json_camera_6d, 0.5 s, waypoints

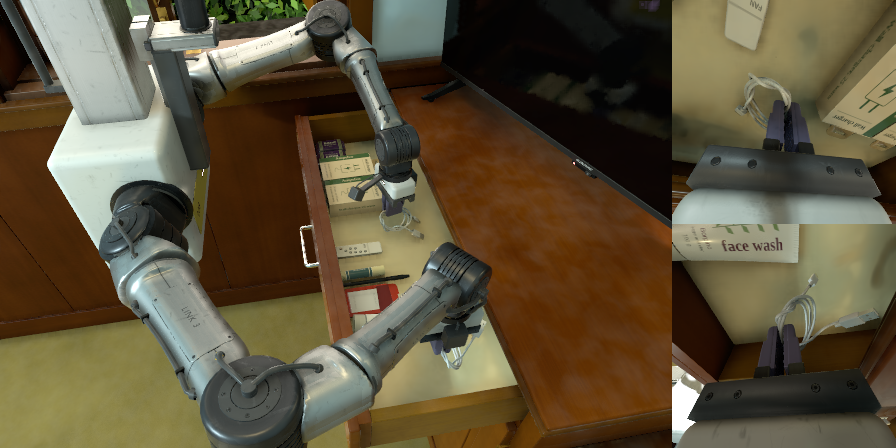R 172 193 774, 3 70 72, 98 -15 11, 5. L 128 -38 1065, 3 69 72, -38 -66 65, 6. Base. Camera 802, -3 -69 -72
{"right": {"position": [0.172, 0.193, 0.774], "rotation": [-0.184, -0.701, 0.689, 0.983, -0.150, 0.111], "gripper": 0.005}, "left": {"position": [0.128, -0.038, 1.065], "rotation": [-0.924, 0.294, -0.243, -0.380, -0.658, 0.650], "gripper": 0.006}, "base": [0.000, 0.000, 0.000]}

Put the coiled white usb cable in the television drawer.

{"right": {"position": [0.143, 0.256, 0.823], "rotation": [-0.132, -0.709, 0.692, 0.991, -0.117, 0.069], "gripper": 0.000}, "left": {"position": [0.126, -0.017, 1.094], "rotation": [-0.924, 0.295, -0.243, -0.381, -0.657, 0.650], "gripper": 0.000}, "base": [0.000, 0.000, 0.000]}
